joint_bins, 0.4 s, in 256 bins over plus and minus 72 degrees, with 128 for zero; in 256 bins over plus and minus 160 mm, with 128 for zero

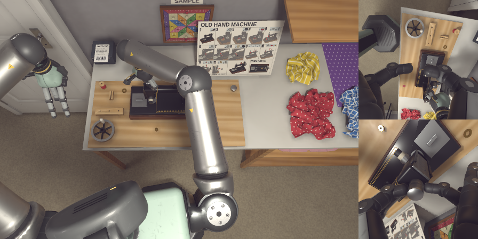R joints 113 4 -127 66 -69 35 114, 635 -81 224, -3 -3 -100, 80 60 -4, 22, tips 0 -24 130, 23 85 143, 0 16 130, -23 78 145. L joints 146 21 -134 90 -75 51 -40, 544 197 437, -1 0 -100, 100 -9 -1, 16, tips 0 17 129, 23 -103 129, 0 -16 130, -23 -102 129. Torso joints 765. Base. Camera 88 -142 1199, 34 -5 -94, -17 -99 -1

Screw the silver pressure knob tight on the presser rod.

131 127 123 131 134 132 49 59 128 127 128 128 130 126 128 130 128 128 133 126 128 128 128 128 128 128 128 33 128 128 128 128 128 128 128 128 128 128 128 128 129 128 128 128
